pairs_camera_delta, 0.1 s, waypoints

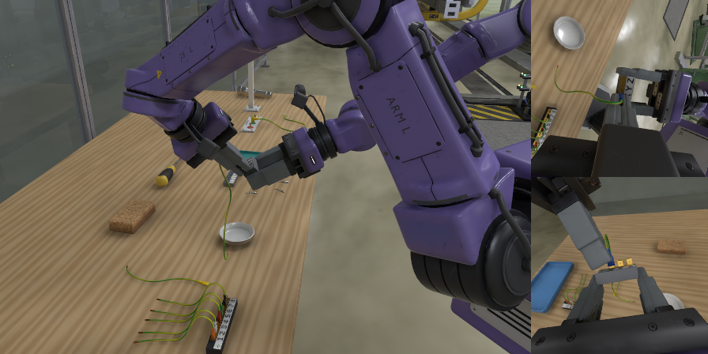R -21 -6 800, -90 42 10, -11 -45 88, 49. L -46 -21 767, 56 48 67, 77 -61 -21, 4. Camera 563, 0 -90 -44

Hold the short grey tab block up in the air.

R: position x=-4 y=-6 z=-2 rotation rx=-0.3 ry=-0.5 rz=+0.9 grip=-10 | L: position x=+2 y=+2 z=+6 rotation rx=-5.5 ry=+4.3 rz=+1.5 grip=-4
